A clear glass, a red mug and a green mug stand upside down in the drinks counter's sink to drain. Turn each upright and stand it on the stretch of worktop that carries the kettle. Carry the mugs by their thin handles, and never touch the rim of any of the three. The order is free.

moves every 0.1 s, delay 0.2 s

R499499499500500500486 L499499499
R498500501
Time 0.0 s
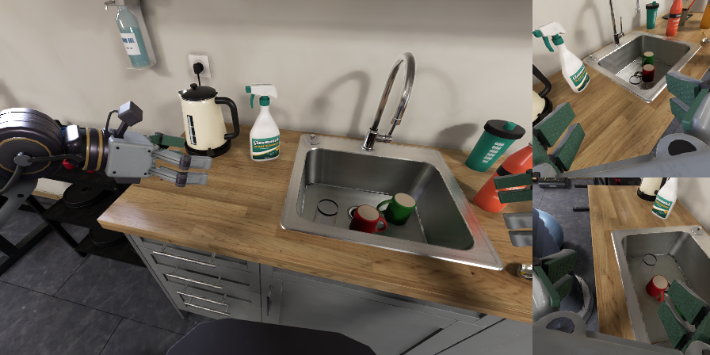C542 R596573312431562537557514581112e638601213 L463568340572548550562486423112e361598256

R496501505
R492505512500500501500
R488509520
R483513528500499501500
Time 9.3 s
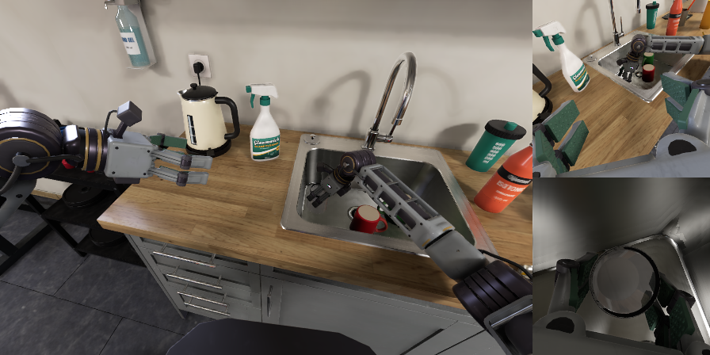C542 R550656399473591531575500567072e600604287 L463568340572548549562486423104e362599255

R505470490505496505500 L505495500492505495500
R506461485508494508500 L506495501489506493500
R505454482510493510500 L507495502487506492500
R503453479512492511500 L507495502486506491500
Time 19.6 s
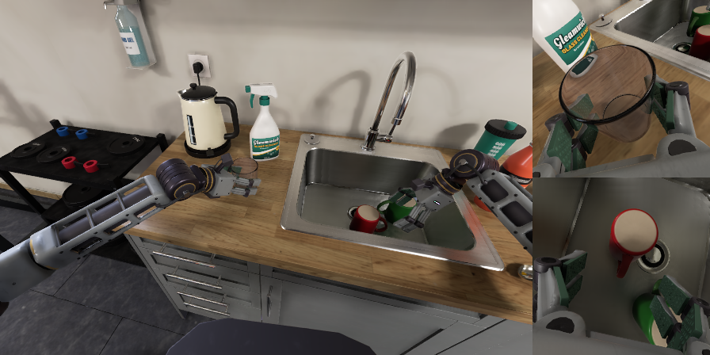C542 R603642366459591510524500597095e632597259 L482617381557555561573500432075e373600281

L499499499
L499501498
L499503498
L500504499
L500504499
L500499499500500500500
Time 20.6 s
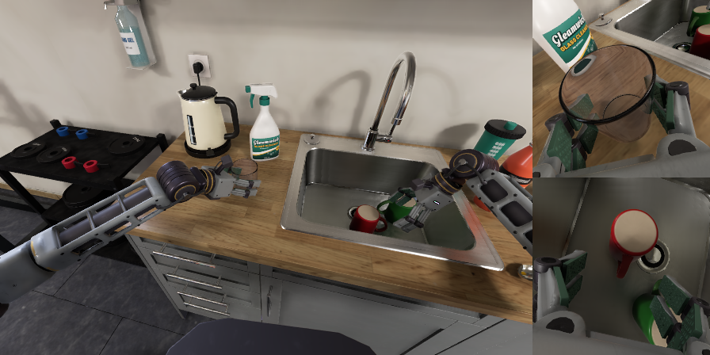C542 R603642366459591510524500597095e632597260 L482618381558554561573500431075e373600280

hold
R500503500500500500460 L499498498500500501523
R501508500500499500460
R500514501500499500460
R499517502500500500460
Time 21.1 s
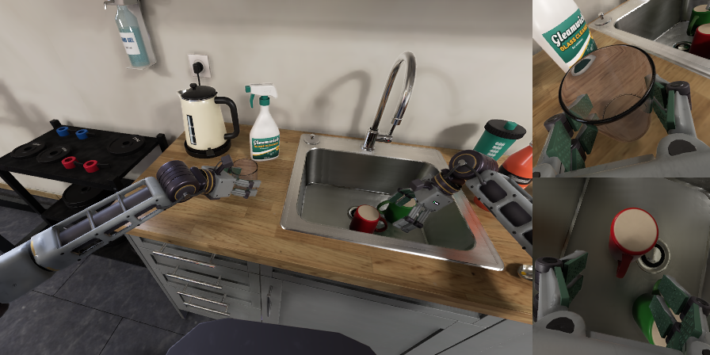C542 R603643366459591510523500597088e632597260 L482618381557555561573500432082e373600280

R497518501500500500475
R495515500
R496511500501500499500
R497507500 L499499499
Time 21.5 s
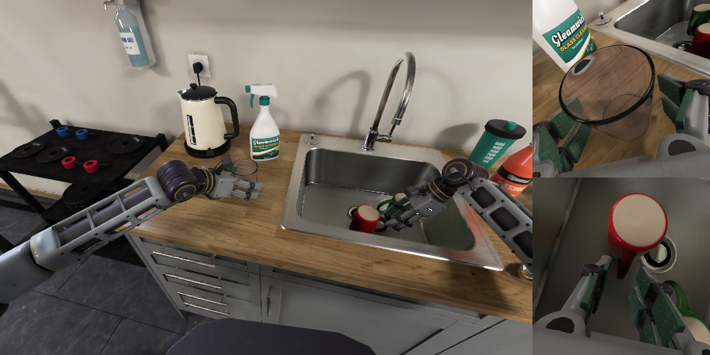C542 R603651367458590509523501597037e630599261 L482618381557555561573500432098e373600280

hold
hold
hold
hold
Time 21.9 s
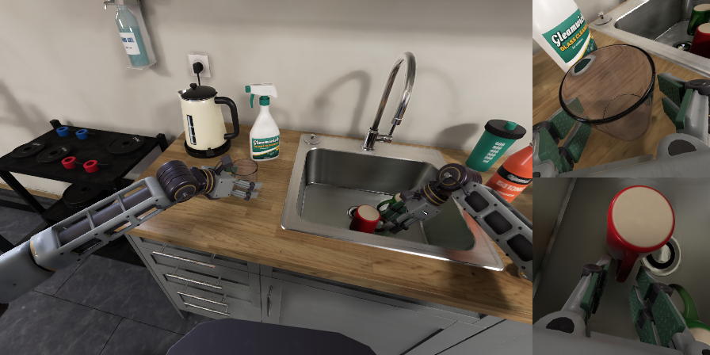C542 R602654367459591510523500597037e629600261 L482618381557555561573500432098e373600280

hold
L500499499
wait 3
R500498499500500500464
hold
R499499499
hold
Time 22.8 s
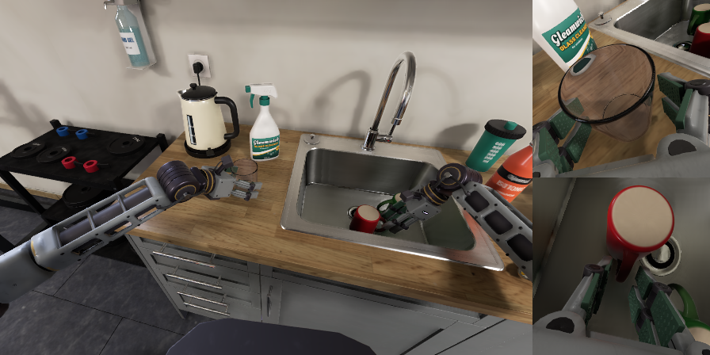C542 R602654367459591510523500597028e629600261 L482618381557555561573500432098e373600280

hold
hold
R499498499 L498498498
R499496499 L497496496
R497490498499501501500 L494493493
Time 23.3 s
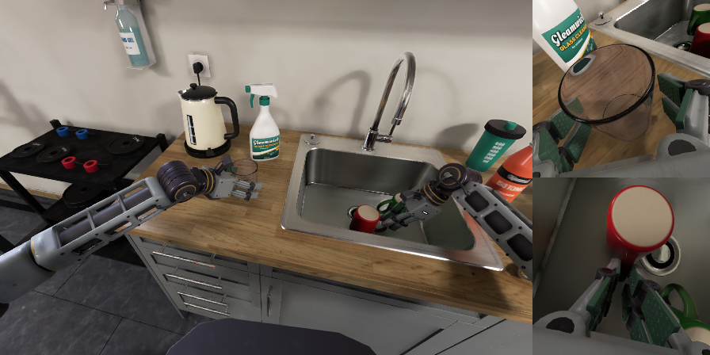C542 R602654367459591510523500597014e629600261 L482618381557555561573500432098e373600280

R494483497498502503500 L490490489
R488474496497504506500 L486486485
R482467494495506508500 L484481483499499499500
R477462493493508510500 L484479482498499497500
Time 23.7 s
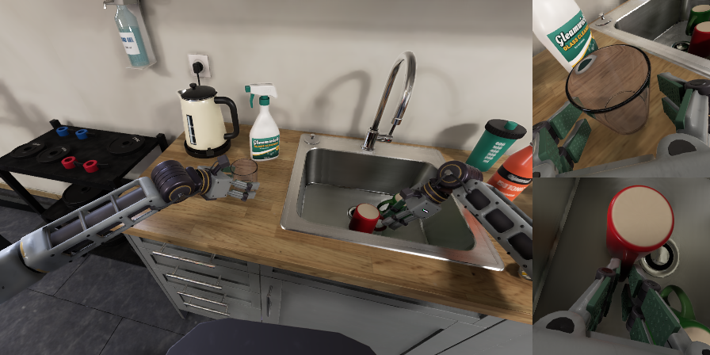C542 R601651367458590508524502597014e630599261 L479616378557555561573500432098e370598278

R472460492492510512500 L486478483496499495500
R469459491491510513500 L490477486494498494500
R469459491491510514500 L494475488492498492500
R469459492491511514500e494506503 L497474490491498490500
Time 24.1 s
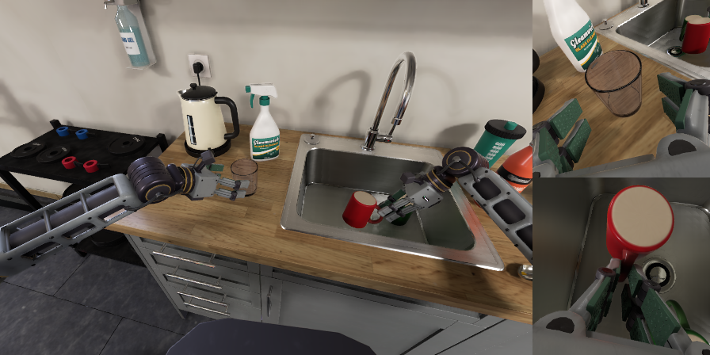C542 R591636364447585506535515593014e631598261 L473608371558554560574495433098e362589272

R468459492491511514500e494507503 L500474490490497489500
R468460492491510514500 L502475491489497489500
R468461492491510515500 L503475491490498489500
R468462493491510515500 L503474491490498488500
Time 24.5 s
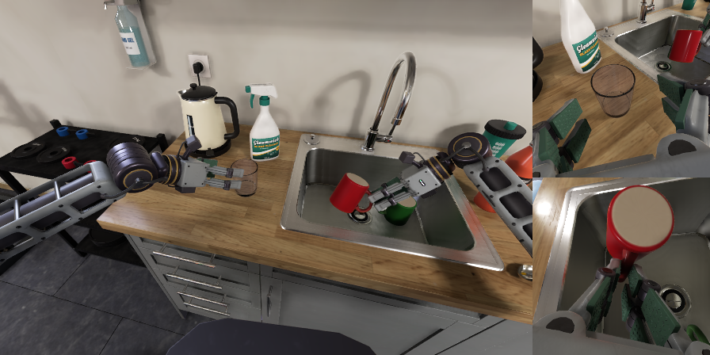C542 R577619361432574505544536582014e630600261 L472597366564553555574476438098e359583270

R468463494491510514500 L504474491490498488500
R468464494492510514500 L505475491490498488500
R468465494492510515500 L505475491490498488500
R469465495492510515500 L506475491491498488500e499498501
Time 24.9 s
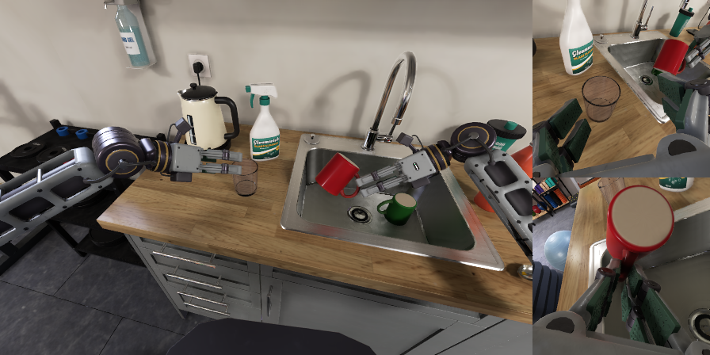C542 R563603358420559507547556568014e628601261 L473587363571550549570453446098e358581270

R469466495492509515500 L506475491491499488500
R469467495492509515500 L506476491491499487500
R470468496492510515500 L506476491491499487500
R471469496492510515500 L506477491491500487500
